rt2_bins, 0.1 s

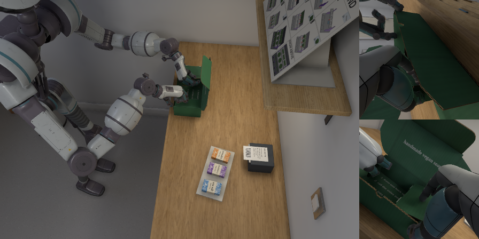R 622 163 944, 20 15 -97, 89 38 24, 38, tips 22 18 153, 21 99 155, 9 54 93. L 666 365 908, 76 18 -63, -22 98 1, 0, tips 19 -46 152, 37 -63 153, 4 -63 153. Base. Camera 916 -831 2220, -16 56 -81, 96 28 0

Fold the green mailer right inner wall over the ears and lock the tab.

0 129 128 127 121 138 122 177 128 128 128 128 127 128 128 128 128 128 128 128 128 128 128 255 128 128 128 128 128 128 128 128 128 128 128 128
